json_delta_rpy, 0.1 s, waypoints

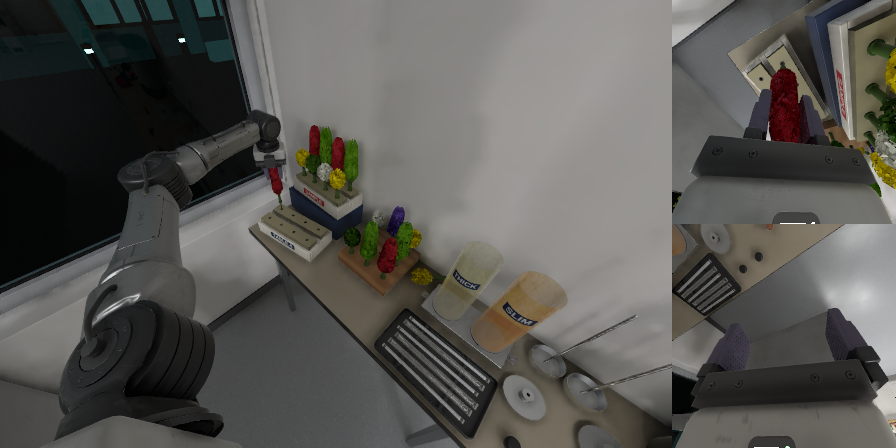R 550 -204 401, 0 0 -100, 0 -100 0, 94. L 294 814 228, 2 8 -100, 96 -27 0, 31. Base. Head 66 45. Camera 193 74 697, 29 64 -71, 91 -41 0

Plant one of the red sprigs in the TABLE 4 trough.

{"right": {"position": {"x": 0.0, "y": -0.1, "z": 0.0}}, "left": {"position": {"x": 0.1, "y": -0.2, "z": -11.2}, "rotation": {"roll": 0.2, "pitch": 0.0, "yaw": 0.4}, "grip": 0.26}, "base": {"forward": 0.1, "left": -0.8, "turn_left": 0.0}, "head": {"pan": -0.2, "tilt": 0.0}}
